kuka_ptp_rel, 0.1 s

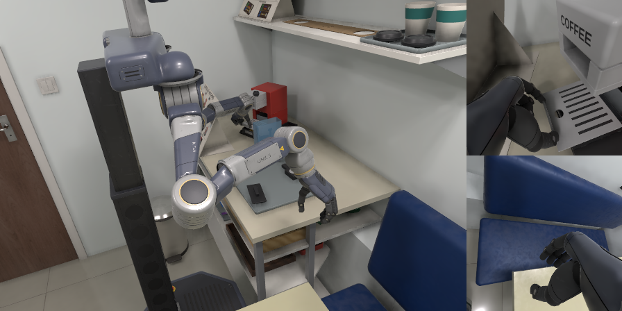R joints 97 62 -97 112 43 -81 50, 365 -403 217, -22 11 -97, 79 -56 -25, 44, tips 15 17 124, 21 76 126, 4 77 125, -12 77 122, -27 79 109. L joints 31 31 -13 55 -34 -69 109, 526 528 92, 37 15 -92, 38 -93 0, 35, tips 15 -13 124, 15 -82 126, 6 -45 62, -11 -43 56, -22 -41 51. Torso joints 730. Base. Camera -51 -1045 827, 26 84 -48, 94 -34 -9

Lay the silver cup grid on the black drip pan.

R: GRIP(44.6)
L: PTP_REL {A1 -0.07, A2 1.52, A3 0.14, A4 -2.94, A5 -0.03, A6 1.58, A7 0.92}
L: GRIP(20.3)
